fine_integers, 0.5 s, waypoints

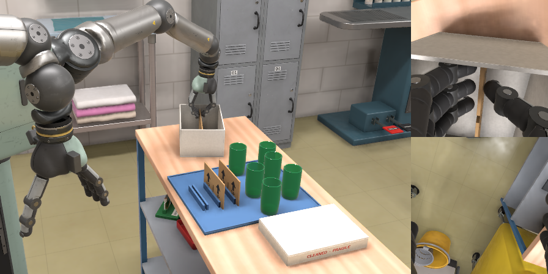R 409 -36 1052, 0 0 -100, 0 100 0, 126, tips 0 -75 145, 23 74 147, 0 74 147, -23 74 147. L -52 860 830, -9 -9 -99, 71 69 -12, 8, tips 0 14 145, 23 -12 147, 0 -12 147, -23 -12 147. Base. Camera 1080 -439 1569, -58 69 -44, 75 66 3
40930,-3559,105231,-3,-31392,30,12610,0,-7530,14509,2303,7363,14674,0,7363,14674,-2303,7363,14674,-5212,86040,83013,-11955,-28487,1790,763,0,1364,14477,2303,-1201,14675,0,-1169,14668,-2303,-1156,14667,0,0,0

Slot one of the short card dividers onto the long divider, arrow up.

40918,-3555,105232,-3,-31402,14,12610,0,-7528,14510,2303,7360,14675,0,7360,14675,-2303,7360,14675,-5124,86031,83626,-11964,-28494,1790,742,0,1380,14474,2303,-1139,14670,0,-1155,14666,-2303,-1146,14663,8,12,-1
